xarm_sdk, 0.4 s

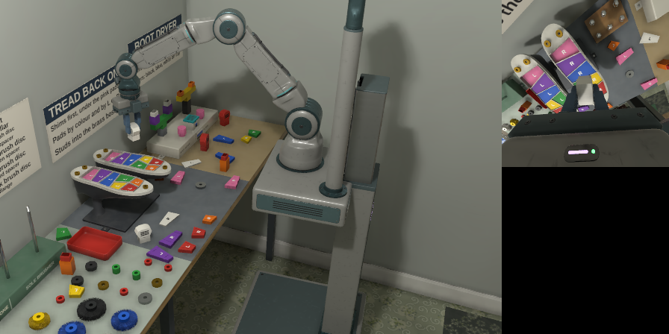R 621 122 285, 0 0 -100, -56 -83 0, 26. Base. Camera -201 1641 1174, 22 -82 -52, -96 -27 3
arm.set_servo_cartesian([620.5, 122.3, 285.0, -179.8, 0.2, -34.0])
arm.set_gripper_position(201)
base.move(0.0, 0.0, 0.0)

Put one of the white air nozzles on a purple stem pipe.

arm.set_servo_cartesian([645.2, 22.1, 292.0, -179.7, 0.4, -52.4])
arm.set_gripper_position(0)
base.move(-0.1, 0.0, 0.0)
